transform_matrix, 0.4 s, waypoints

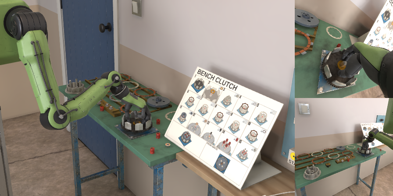R 445 -309 42, 0 0 -100, 84 -55 0, 45, tips 15 17 124, 24 77 126, 6 77 126, -10 41 66. Base. Camera -516 -1612 844, 57 72 -40, 79 -61 1
matrix: 0.546 0.838 -0.003 0.445 0.838 -0.546 0.000 -0.309 -0.002 -0.002 -1.000 0.042; gripper: 0.045; thumb: 0.015 0.017 0.124; index: 0.024 0.077 0.126; middle: 0.006 0.077 0.126; ring: -0.010 0.041 0.066
base: 0.000 0.000 0.000

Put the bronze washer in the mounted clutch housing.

matrix: 0.501 0.865 -0.002 0.449 0.865 -0.501 -0.001 -0.282 -0.002 -0.002 -1.000 0.084; gripper: 0.096; thumb: 0.015 -0.013 0.123; index: 0.024 0.103 0.125; middle: 0.007 0.109 0.125
